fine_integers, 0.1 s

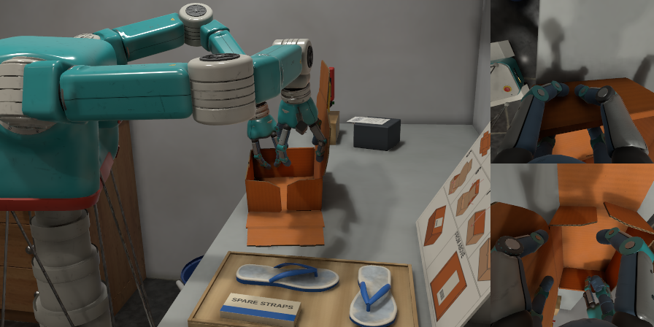R 540 -74 137, 13 27 -95, -62 77 13, 79, tips 0 -46 123, 47 0 123, 0 46 123, -47 0 123. L 511 158 44, 23 -3 -97, 78 60 17, 14, tips 0 13 124, 15 0 124, 0 -15 125, -16 0 124. Base. Camera 310 -1129 447, 10 95 -30, 99 -12 -4
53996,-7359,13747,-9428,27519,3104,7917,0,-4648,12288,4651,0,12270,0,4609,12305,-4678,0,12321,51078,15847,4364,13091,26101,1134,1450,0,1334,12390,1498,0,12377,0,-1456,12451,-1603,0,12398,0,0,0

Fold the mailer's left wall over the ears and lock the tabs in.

54594,-8640,13824,-10647,27082,5211,7959,0,-4708,12283,4688,0,12271,0,4665,12262,-4691,0,12312,51103,15931,4809,12982,26170,1141,1046,0,1034,12290,1298,0,12277,0,-1056,12251,-1303,0,12298,-5,-3,2
